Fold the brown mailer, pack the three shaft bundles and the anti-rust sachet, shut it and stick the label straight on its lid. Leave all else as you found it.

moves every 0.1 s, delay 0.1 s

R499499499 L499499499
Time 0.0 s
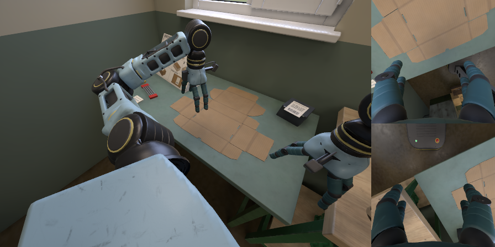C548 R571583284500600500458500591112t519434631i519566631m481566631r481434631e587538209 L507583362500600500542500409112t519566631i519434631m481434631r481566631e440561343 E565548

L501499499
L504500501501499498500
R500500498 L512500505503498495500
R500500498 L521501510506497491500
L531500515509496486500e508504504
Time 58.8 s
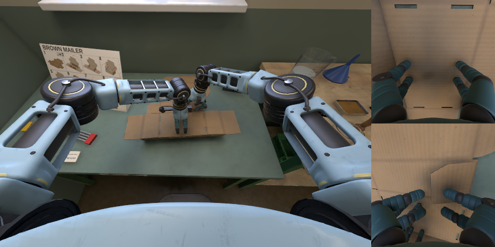C557 R508638365477597498597523506027t519479609i519523610m481521609r481479609e561558306 L493641343500600500494500600084t518550631i519450631m481449631r481550631e431561306 E500557

R538490502495499489500
R538497503495499489500
R529501502496500492500
R516501501498500495500 Lt500500501m500506501
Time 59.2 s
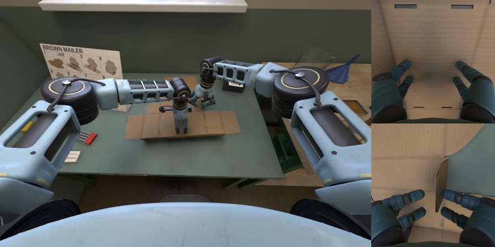C557 R519635366489599494599512506025t519479609i519521609m481521609r481479609e562556307 L493641343500600500494500600084t518550631i519450631m481449631r481550631e431561306 E500557

hold
hold
Li500502500m500506500
hold
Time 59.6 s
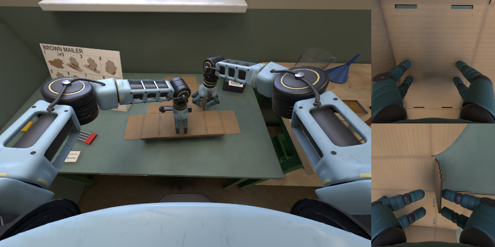C557 R522635366492599493599509506025t519479609i519520609m481521609r481479609e562556307 L493641343500600500494500600084t518550631i519450631m481450631r481550631e431561306 E500557

hold
Rt500498503i500502503m500501503r500498503
Rt500489513i500511513m500511513r500489513 Lm500506501
Rt500475521i500528521m500527521r500473521
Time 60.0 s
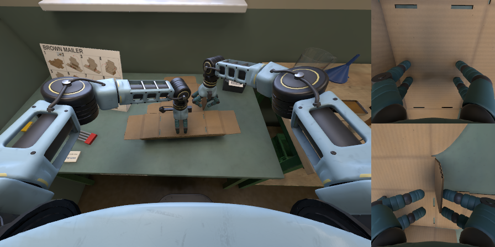C557 R522635366492599493599509506032t519475614i519524613m481524614r481476614e562556307 L493641343500600501494499600084t518550631i519450631m481450631r481550631e431561306 E500557

Rt500465518i500538518m500538518r500462518 Lt500499500i500502501
Rt500468508i500533509m500533509r500467509
Ri500519502
Rt500492499i500510499m500510499r500491499
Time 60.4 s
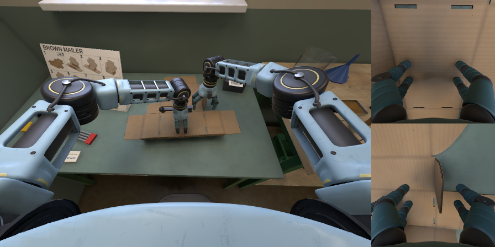C557 R522635366492599493599509506105t519439632i519560631m481560632r481440632e562556307 L493641343500600501494499600084t518550631i519450631m481450631r481550631e431561306 E500557

Ri500504500r500496500 Lr500497500
Rt500499500
R501500500t500506500i500494500m500494500r500506500
R501498500500500499500t500506500i500494500m500494500r500505500
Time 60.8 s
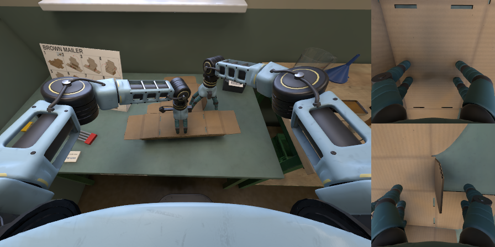C557 R522635366492599493599509506112t519436631i519564631m481565631r481435631e562556307 L493641343500600500494500600084t518550631i519450631m481450631r481550631e431561306 E500557

R501496500t500505500i500495500m500495500r500504500 Lm500507502
R501495500t500505500i500495500m500495500r500504500 Li500503501
R501495500t500505500i500495500m500495500r500504500 Lt501500500
R501495500t500505500i500495500m500495500r500504500 Li500503501
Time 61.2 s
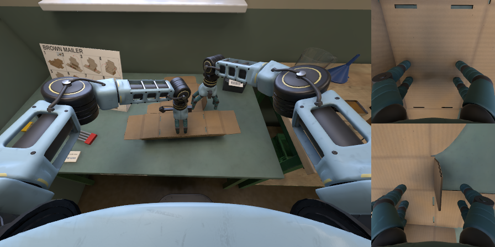C557 R523634366493599493600508506097t519444631i519557631m481558631r481442631e562555307 L493641343500600500494500600084t519550631i519450631m481450631r481550631e431561306 E500557

R501494500t500505500i500495500m500495500r500504500 Lr500497501
R501494500499501499500t500505500i500495500m500495500r500504500 Lt500499500
R502494500t500505500i500495500m500495500r500504500
R502495499t500505500i500495500m500495500r500504500
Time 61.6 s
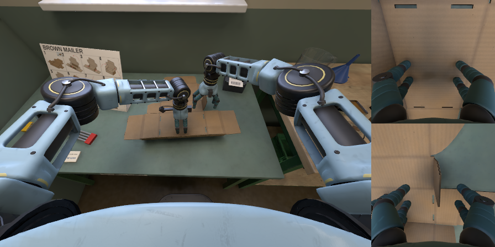C557 R523632366493599493600507505085t519450631i519551631m481552631r481446631e563554307 L493641343500600500494500600084t519550631i519450631m481450631r481550631e431561306 E500557

R501496499500500499500t500505500i500495500m500495500r500504500 Lm500506501
R501497500t500505500i500495500m500495500r500504500
R500499500t500505500i500495500m500495500r500504500 Lt500499501
Rt500505500i500495500m500495500r500504500
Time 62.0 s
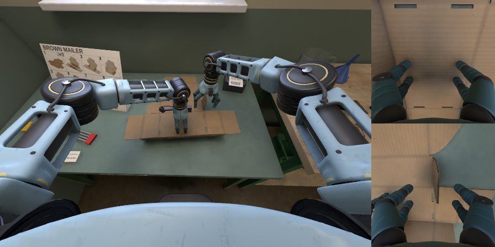C557 R523630366494600493600506505073t519456631i519546631m481546631r481451631e563553307 L493641343500600500494500600084t519550631i519450631m481450631r481550631e431561306 E500557

Rt500505500i500495500m500495500r500504500
Rt500505500i500495500m500495500r500504500
Rt500505500i500495500m500495500r500504500
Rt500505500i500495500m500495500r500504500 Lm500506500
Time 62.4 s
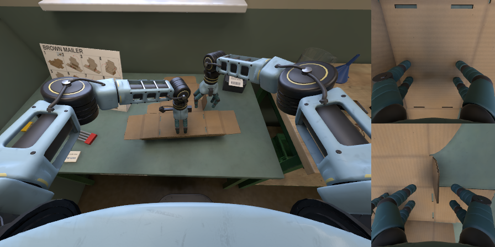C557 R523630366494600493600506505062t519462631i519540631m481541631r481455631e563553307 L493641343500600500494500600084t519550631i519450631m481450631r481550631e431561306 E500557

Rt500505500i500495500m500495500r500504500
Rt500505500i500495500m500495500r500504500
Rt500505500i500495500m500495500r500504500
Rt500505500i500495500m500495500r500504500
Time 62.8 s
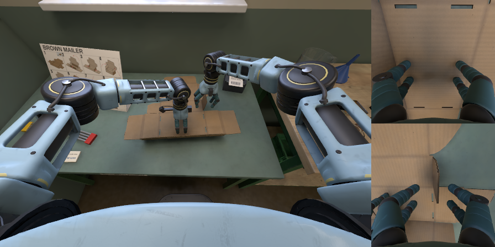C557 R523630366494600493600506505050t519469631i519535631m481535631r481459631e563553307 L493641343500600500494500600084t519550631i519450631m481451631r481550631e431561306 E500557

Rt500505500i500495500m500495500r500505500
Rt500505500i500495500m500495500r500505500 Li500503500m500504501
Rt500505500i500495500m500495500r500505500
Rt500505500i500495500m500495500r500505500
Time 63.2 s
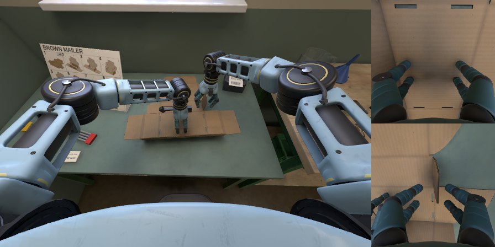C557 R523630366494600493600506505038t519475631i519529631m481530631r481465631e563553307 L493641343500600500494500600084t519550631i519450631m481451631r481550631e431561306 E500557

Rt500505500i500495500m500495500r500505500 Lm500503501
Rt500505500i500495500m500495500r500505500 Lr500498501
Rt500505500i500494500m500495500r500505500
Rt500505500i500495500m500495500r500506500 Li500503501
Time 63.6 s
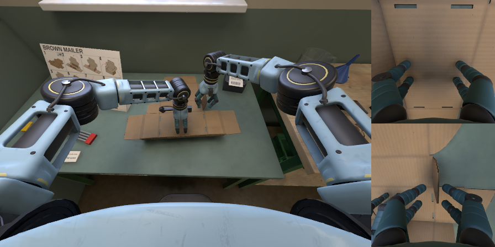C557 R523630366494600493600506505026t519481631i519523631m481524631r481470631e563553307 L493641343500600500494500600084t519550631i519450631m481451631r481550631e431561306 E500557

Rt500505500i500495500m500495500r500506500 Lt499498500
Rt500505500i500495500m500495500r500506500 Lm500502501r500498500
Rt500505500i500495500m500495500r500506500
Rt500505500i500495500m500495500r500506500 Lt500499500
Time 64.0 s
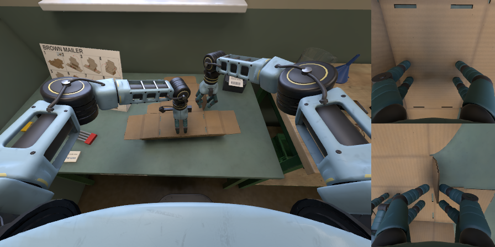C557 R523630366494600493600506505014t519487631i519517631m481518631r481477631e563553307 L493641343500600500494500600084t518550631i519449631m481451631r481549631e431561306 E500557

Rt500505500i500495500m500495500r500506500 Li500504501
Rt500505500i500495500m500495500r500506500
Rt500505500i500494500m500495500r500506500 Lm500502501
Rt500504500i500494500m500495500r500506500 Lr500499501
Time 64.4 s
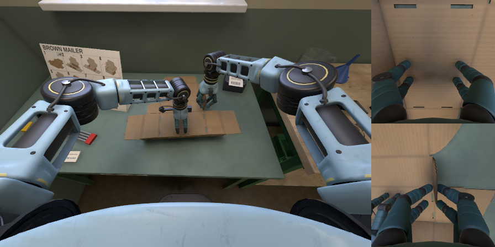C557 R523630366494600493600506505002t519494631i519512631m481512631r481484631e563553307 L493641343500600500494500600084t518550631i519449631m481451631r481549631e431561306 E500557

Ri500494500m500495500r500506500
Rt500500499i500500499m500495500r500506499
Ri500500499m500495500r500506499 Li500504501m500501501
Rr500506500
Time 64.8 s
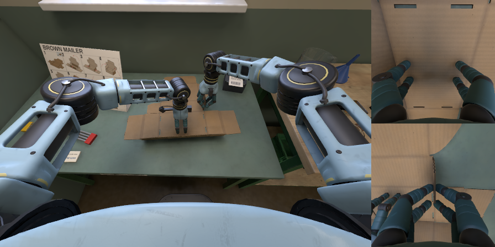C557 R523630366494600493600506505001t519494631i519511632m481507631r481491631e563553307 L493641343500600500494500600084t518550631i519450631m481451631r481550631e431561306 E500557

Li500505501
Rt500505498i500490496m500492496r500507497 Lt500500501r500500501
Rt500516492i500474486m500475485r500523486
Rt500524484i500463473m500464471r500535472
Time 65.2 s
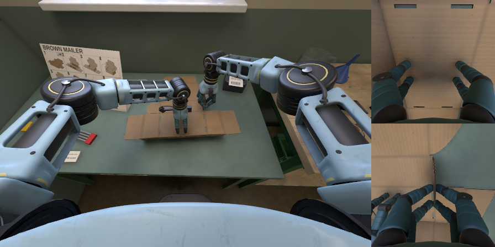C557 R523630366494600493600506505000t519495630i519509631m481505631r481494631e563553307 L493641343500600500494500600084t518550631i519450631m481451631r481550632e430561306 E500557

Rt500525484i500461469m500476483r500522485 Lm500499500
Rm500507499r500492500
Rm500514503r500484504 Li500505500r500499500
Rm500517505r500483505
Rm500517504r500482503 Lr500500499
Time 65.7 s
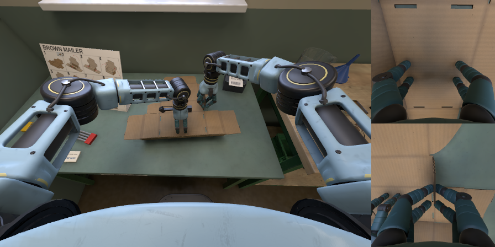C557 R523631366494600492600506505000t519496630i519508631m481515632r481482633e563553307 L493641343500600501494500600084t518550631i519450631m481451631r481550631e430561306 E500557

Rm500518503r500482502
Rm500518502r500482501
Rm500518501r500482500 Li500503501m500499500
Rm500518499r500482499
